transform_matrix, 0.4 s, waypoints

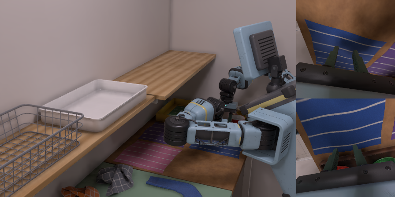R 430 -101 69, -3 8 -100, 96 28 -1, 38. L 372 91 66, 10 -32 -94, 96 29 0, 38. Base. Camera -436 1552 842, 61 -72 -33, -76 -65 0
right matrix: -0.278 0.960 -0.028 0.430 0.957 0.280 0.075 -0.101 0.080 -0.006 -0.997 0.069; gripper: 0.038
left matrix: -0.268 0.958 0.100 0.372 0.901 0.286 -0.325 0.091 -0.340 0.003 -0.940 0.066; gripper: 0.038
base: 0.000 0.000 0.000

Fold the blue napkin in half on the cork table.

right matrix: -0.233 0.972 -0.026 0.427 0.969 0.234 0.076 -0.106 0.080 -0.007 -0.997 0.016
left matrix: -0.234 0.968 0.092 0.376 0.912 0.251 -0.325 0.088 -0.338 0.008 -0.941 0.017
